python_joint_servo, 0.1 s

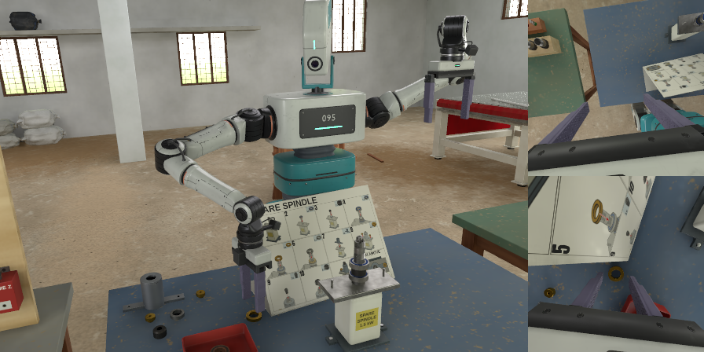R joints 72 67 -94 101 -102 71 -65, 420 -367 53, 0 -1 -100, 98 21 0, 61. L joints 144 59 -104 104 -54 114 -130, 342 300 478, 0 0 -100, 0 -100 0, 128. Torso joints 395. Base. Camera 1348 -641 689, -91 31 -29, 33 94 -4
right.servo_j([1.251, 1.168, -1.646, 1.770, -1.780, 1.239, -1.139])
right.gripper.move(0.061)
left.servo_j([2.522, 1.023, -1.815, 1.818, -0.934, 1.997, -2.267])
left.gripper.move(0.128)
torso.move(0.395)
base.move(0.000, 0.000, 0.000)

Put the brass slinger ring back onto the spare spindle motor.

right.servo_j([1.240, 1.162, -1.650, 1.760, -1.787, 1.225, -1.139])
